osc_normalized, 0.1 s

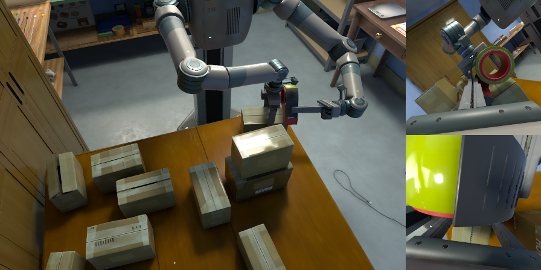R 485 107 109, 0 0 -100, 97 -24 0, 104. L 550 181 198, -24 -97 0, -83 20 -53, 3. Base. Camera 1307 -359 1085, -63 12 -77, 24 97 -4

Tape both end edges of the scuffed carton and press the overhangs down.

[0.001, -0.003, -0.001, 0.000, 0.000, 0.000, -0.58, -0.020, 0.006, -0.001, 0.000, 0.000, 0.000, 1.00, 0.000, 0.000, 0.000]
